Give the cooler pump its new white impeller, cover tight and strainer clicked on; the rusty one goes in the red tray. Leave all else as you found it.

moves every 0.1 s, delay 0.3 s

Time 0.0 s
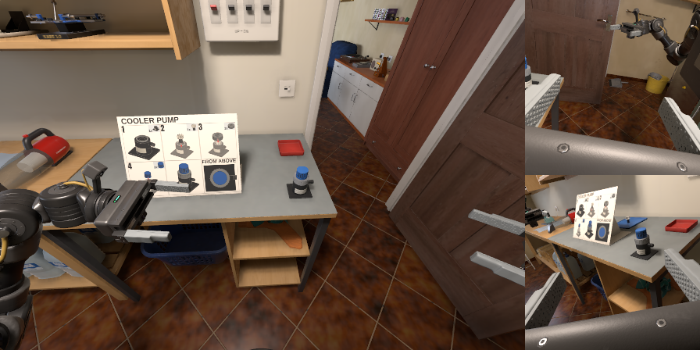C540 R602577303422507562562501578110e641601204 L458573314600507498498504400110e369611272 E506541

hold
R500498500 L500498500
R500493500e500492500 L500492500e500492500
R500485500e500484500 L500485500e500484499
R500478500e500478500 L500478500e500478500
R500473499e501477501 L500473499e499476503
R500473500e502477501 L500473500e499476503
R500476500e501478501 L500476500e500477502
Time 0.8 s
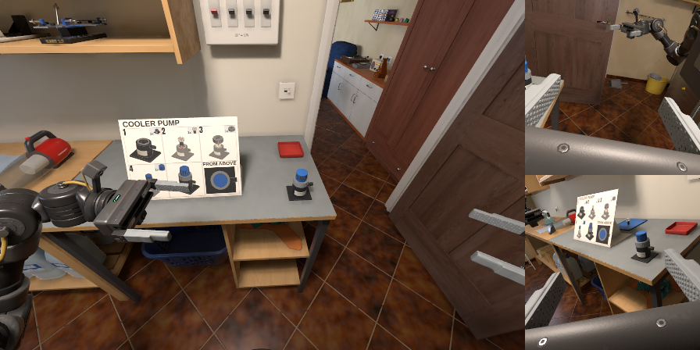C540 R602577303422507562562501578110e641602204 L458573314600507498498504400110e369612273 E506541

R500479500e500479500 L500479500e500479500
R500479500e500479500 L500479500e500480499
R500479500e500479500 L500480500e500480499
R500479500e500479500 L500479500e500479499
R500480500e499479499 L500480500e500479499
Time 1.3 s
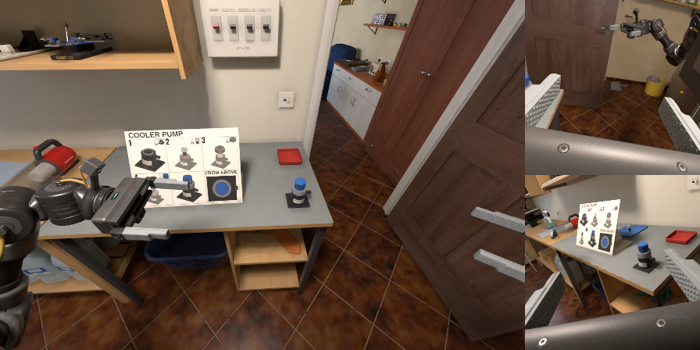C540 R602575303422507562562501578110e642602204 L458571314600507498498504400110e369611274 E506541

R500479500e499479500 L500479500e500479499
R500481500e499479499 L500481500e501480498
R500486500e498482498 L500486500e501483496
Le501491497
hold
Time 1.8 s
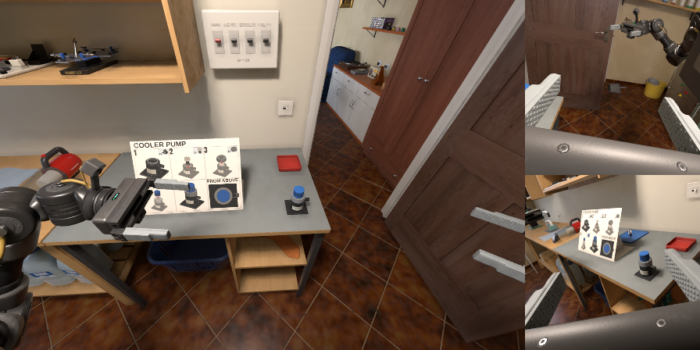C540 R602576303422507562562501578110e641602204 L458572314600507498498504400110e369611273 E506541

hold
hold
hold
hold
B501500497
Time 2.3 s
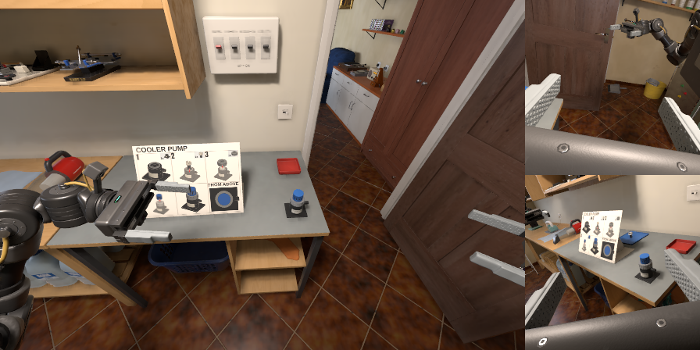C540 R602577303422507562562501578110e641601204 L458574314600507498498504400110e369611272 E506541

B503500488
R500500500 L500500500 B506500475
L501500501 B509500463
B512499453
R501501500 B515499443
R501500499 B517499435
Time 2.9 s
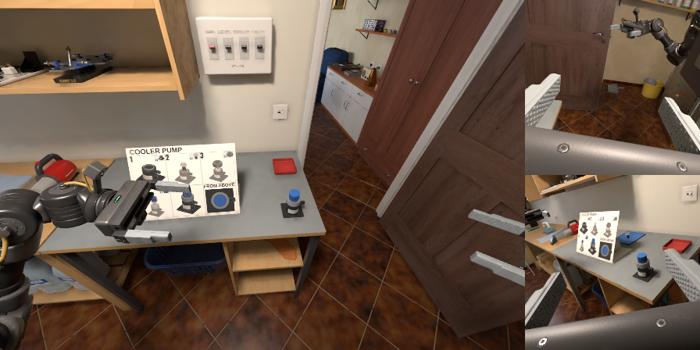C540 R602577303422507562562501578110e641601204 L458573314600507498498504400110e369611273 E506541

B518499431
L501500500 B519499427
B519499425
R501500500 B519499424
B519499426
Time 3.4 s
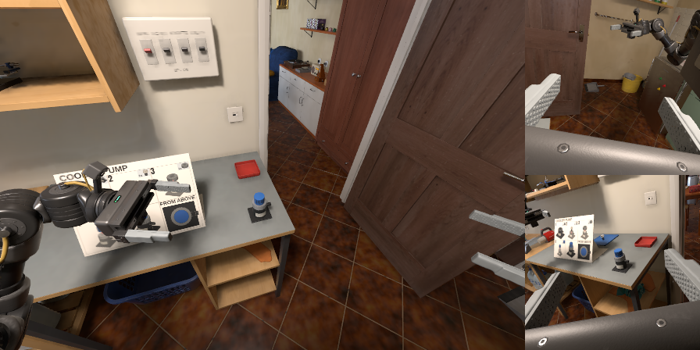C540 R602577303422507562562501578110e641601203 L458573314600507498498504400110e369611272 E506541

B518499429
B516499436
B514499446
R499499499 B512499454
B509499465
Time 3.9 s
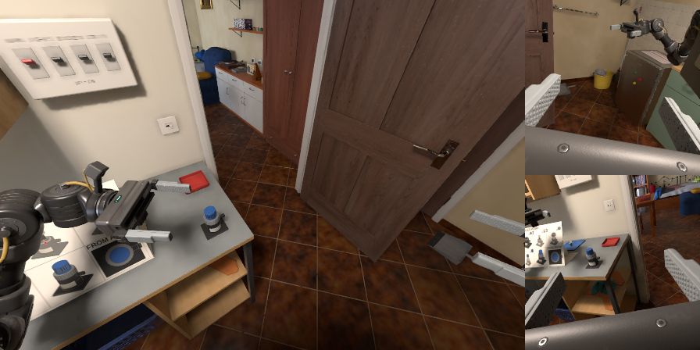C540 R602577303422507562562501578110e641601203 L458574314600507498498504400110e369611272 E506541

B506499477
R499500500 L499499499 B503500490
R498500500 L498499499
R498499500
L499500499
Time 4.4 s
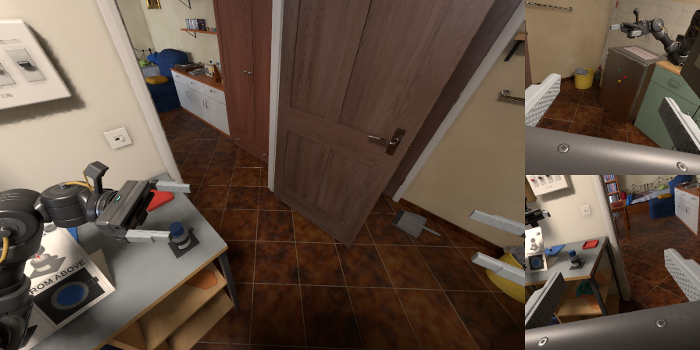C540 R602577303422507562562501578110e641601203 L458574314600507498498504400110e369611272 E506541

hold
hold
E504500
E523501
E554502
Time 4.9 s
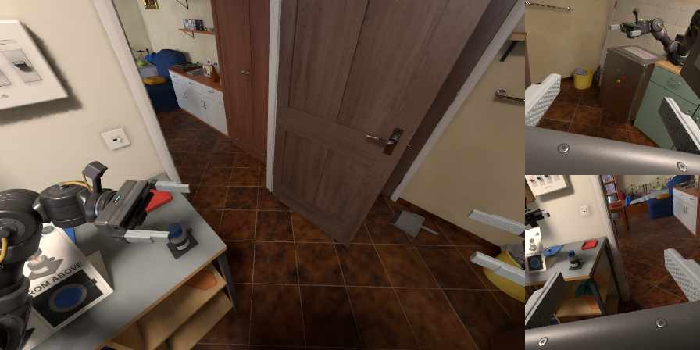C540 R602577303422507562562501578110e641601204 L458573314600507498498504400110e369611272 E506541

E586503
E608504
E614504
E602504
E573503
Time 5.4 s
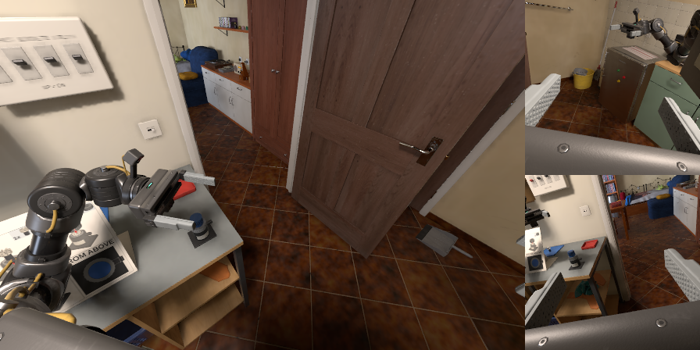C541 R614577283435507576576501565110e634601178 L474573321598507479479504402110e379611296 E516541

hold
hold
hold
hold
hold
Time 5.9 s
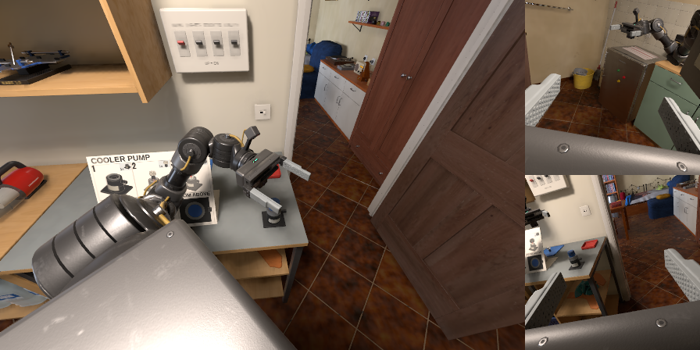C542 R625577223478507597598501522110e593601121 L520573322576507436436504424110e424610345 E545542

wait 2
R489506512499496500476 L508509508505501503470
R477512525498491501500 L517518516511503506500e509474525
R469516536496488501500 L524525523515504509500e509460534
R466518541495486501500 L525529527516504510500e510452536
R464520541495486500500 L520530527517504511500e513453532
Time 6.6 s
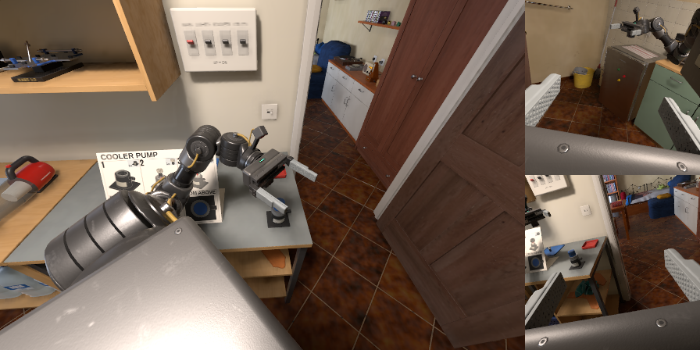C542 R623578222478507597598501522110e592601120 L523574323575509434434504425110e428609349 E546542

R464520540495487500500 L515529525517505511500e516456527
R464520540494488499500 L510527522518505511500e518459523
R465521542493489498500e531508542 L506525522518505511500e518461520
R468522543492491498500e527514550 L502523521517505511500e517464516
R469523544492493497500e523517557 L499522521517506511500e517465514
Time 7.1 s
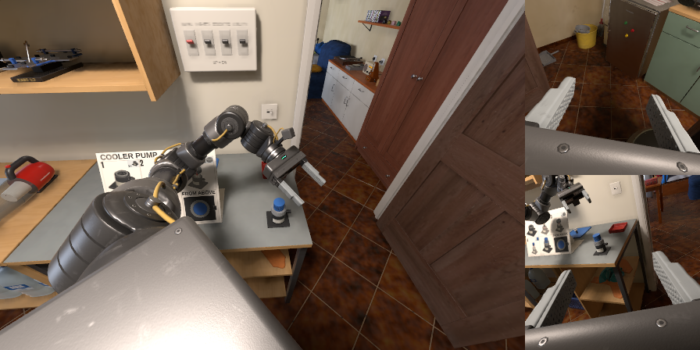C542 R606587242457514589590505543086e604600129 L533588334565539435426512434080e434588364 E546542

R472523544492495496500e519517560 L495519520517506511500e517466511
R473522545492496495500e515516563 L493517518517507511500e517467509
R475522547492498494500e510514565 L491515517517507511500e517468508
R476522548493499493500e506512566 L490514516517508511500e516469506
R476521548493500492500e502510566 L488513515517509511500e515468505
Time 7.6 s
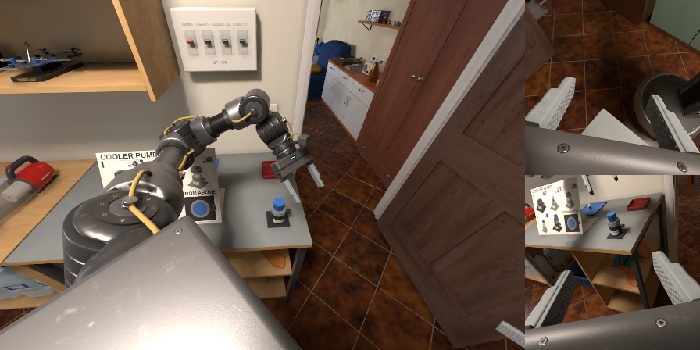C542 R590598264445527579583508555086e617607155 L534600345548568445417515446080e443570372 E546542

R476520548493501492500e502503562 L487512514517509511500e514466503
R476519548494502492500e501497558 L486511513516510510500e513466502
R476519548495503491500 L484512512516511510500e514468500
R475518547495504491500 L483515513517511510500e515473499
R473518547496505491500 L481519515518512510500e514479499
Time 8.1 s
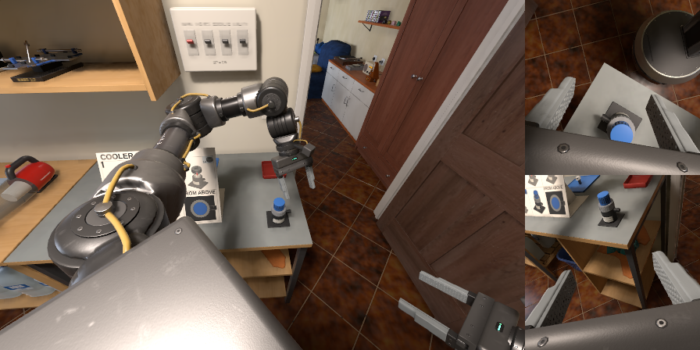C542 R577609288447543573582506556086e620612187 L529607353526589463408512464080e451553375 E546542

R472517545496506491500 L480526519517514509500e511482499
R470517544496506492500 L480533521516514507500e510486498
R468517543497507492500 L485533517512511505500e508491499
R466519541498507492500 L490528511507507502500e506498499
R464519538498508493500 L495516505503503501500
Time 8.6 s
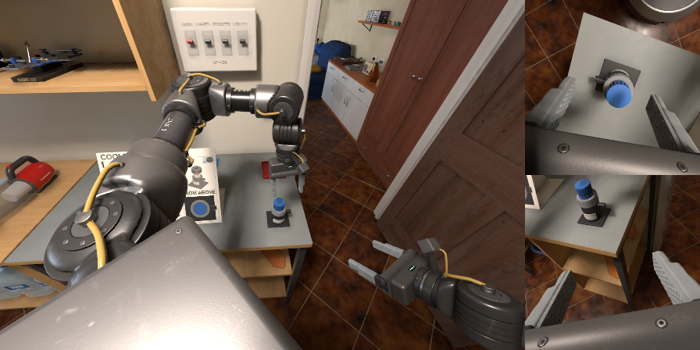C542 R564619312459556572586498551086e613613216 L520616361505599488401503487080e457540375 E546542

R462521536498508494500
R460522533499508496500
R459524529500509497500
R458526526501509500500 L501500500
R458529523503509503500
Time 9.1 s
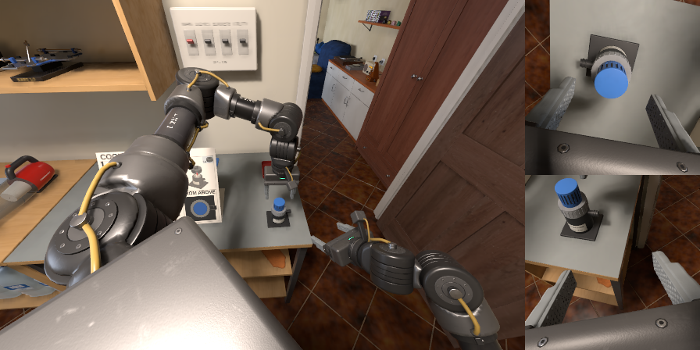C542 R547629332474563573591490541086e596616236 L515628366500600500400500498080e459539375 E546542

R464527519507508506500
R471524514511507508500
R480517509514505510500
R487513506515504510500
R493508503514502508500
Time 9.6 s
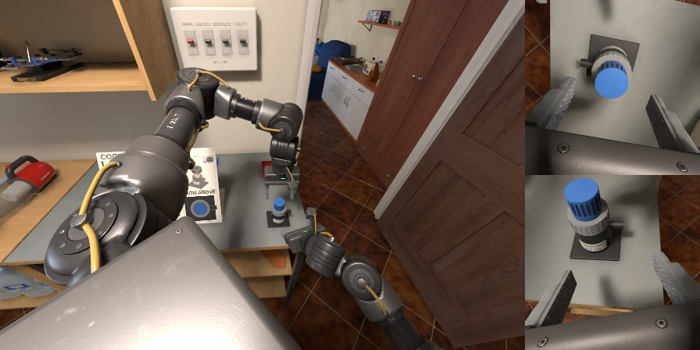C542 R526642346484561578596490527086e581621242 L516628366500600500400500498080e460539375 E546542

R495504502511501506500
R498502501
hold
R500500500501500500500
hold
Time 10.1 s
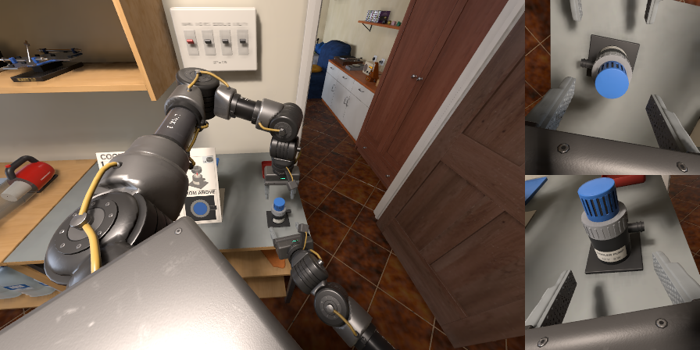C542 R519648349481540590598499521086e577625238 L516628366500600500400500498080e460539375 E546542

hold
Re502497502
Re509490508
R500500500e514483514
Re516480517
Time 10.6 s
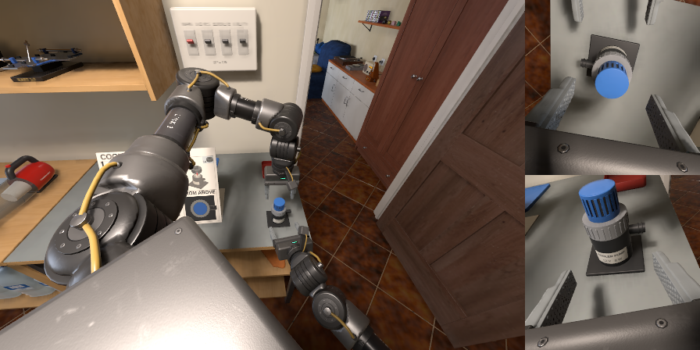C542 R519648349481537591598500521086e577625238 L516628366500600500400500498080e460539375 E546542

R499502504e510481518 L500504500
R497507516e495487518 L501515499e505501500
R495512528 L501526499e509505500
R494515534 L500532500e507513501
R493514533 L499533501e506519501
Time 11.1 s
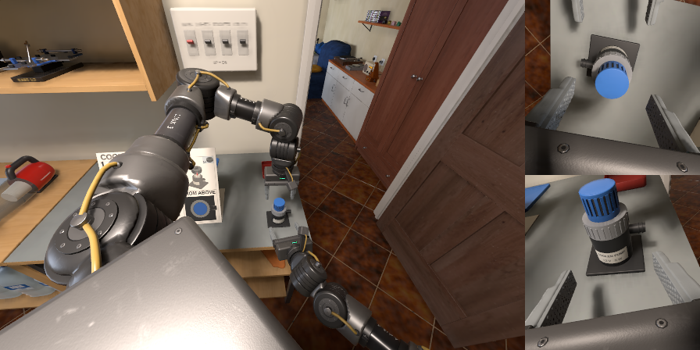C542 R519649350481537591598500521086e582618244 L516628366500600500400500498080e460539375 E546542

R494511526e475490518 L500529500501500499500e504517501
R497505514e486492511 L500522500
Re496497504 L500511499
R500500499
hold
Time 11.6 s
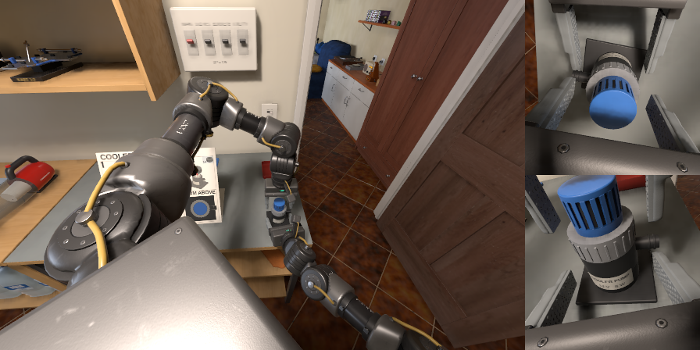C542 R516655364481537591598500521086e570614254 L516643366500600500400500498080e463545375 E546542

L500500500
hold
R499500502500498500500
R498501505500494501500e503492507
R498502506500493501500e503488510
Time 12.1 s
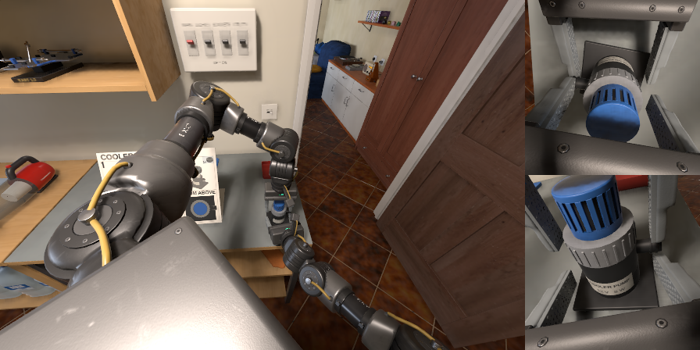C542 R516656366481537591598500521086e569613255 L516646366500600500400500498080e464547375 E546542

R499502506500494500500e502489509
R499502503500495500500e501493506
R500500501
hold
hold
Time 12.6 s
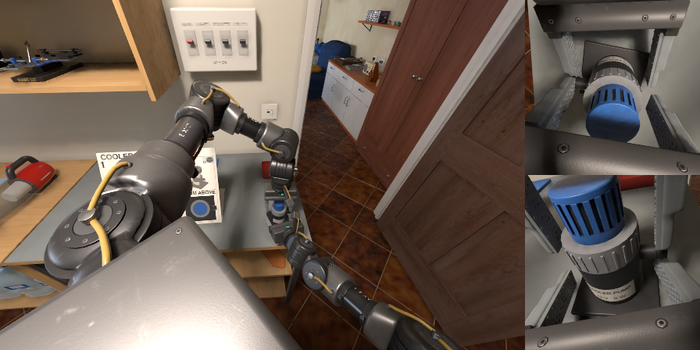C542 R515657368473537589596500529086e570610258 L516646366500600500400500498080e463547375 E546542

hold
R500500500500500500460 L500500500500500500460
R500500500500500500460 L500500500500500500460
R500500500500500500460 L500499500500500500460
R500500500500500500460 L500499499500500500460
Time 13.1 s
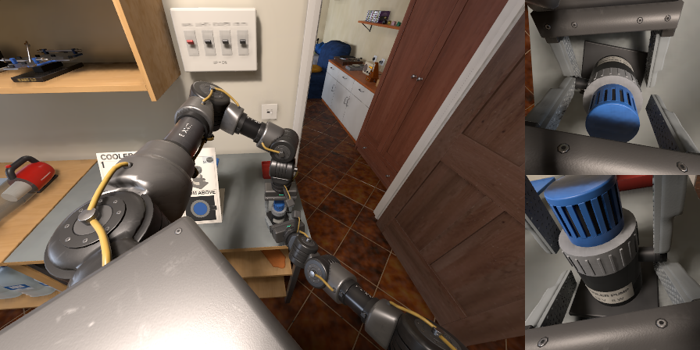C542 R515657368471537588595501531086e570609259 L516646366500600500400500498080e464547375 E546542

R500500500500500500460 L500499499500500500490
R500499499500500500490 L500499499500500500490
R500499499500500500490 L500499499500493500490
R500499499500500500490 L500499500500473500500
L500499500500453500500
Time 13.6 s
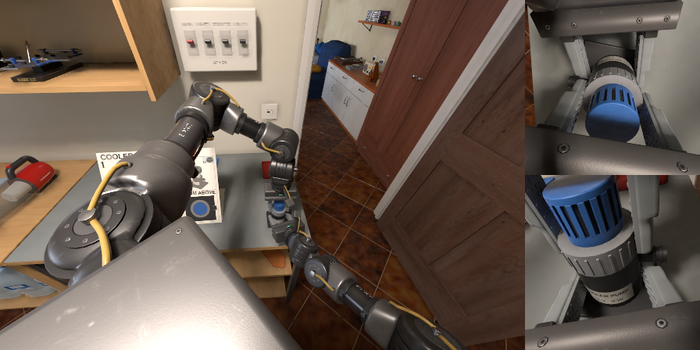C542 R515657368471537588595501531057e570609258 L516646366500600500400500498057e464547375 E546542

R500500500 L500499500500443500500
L500499500500441500500
R500500500500501500500 L500499500500441500500e499503501
L501499500500441500500
L501499500500441500500
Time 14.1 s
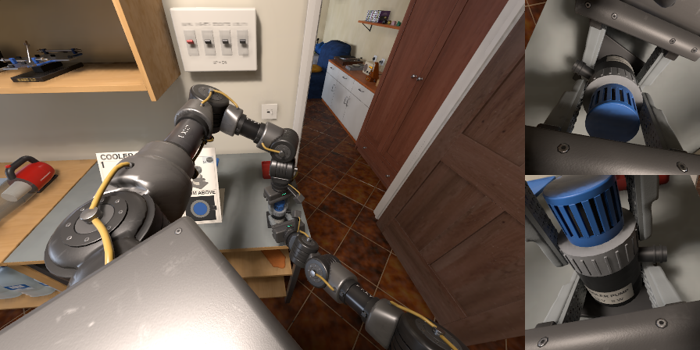C542 R515657368471537588595501531057e570609258 L516646366500600500415500447057e463549375 E546542

L501499499500442499500
L501499500500442499500
L501499500500442499500
L501499500500442499500e497504500
Re500500500 L501499500500442499500e501495500
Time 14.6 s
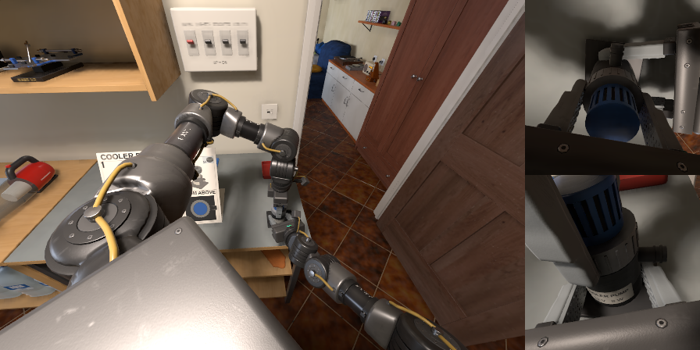C542 R515657368471537588595501531057e570609259 L516646366500600500503500400057e462552375 E546542

L501499500500442499500
L501499500500442499500e498498500
L500499500500441499500
L500499500500442500500
L500499500501442500500e502496501
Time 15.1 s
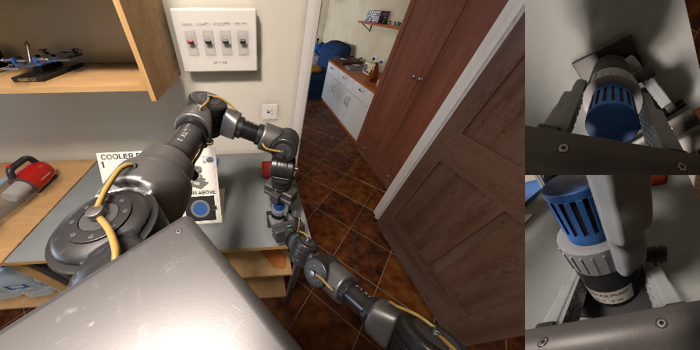C542 R515657369471537588595501531057e570609259 L516646366500600500587500450057e462553375 E546542

Re503503500 L500499500501442500500
L500499500501442500500
L500499500501441500500
L499499500500442500500e498501500
Re500500500 L499499500500443500500e501495500
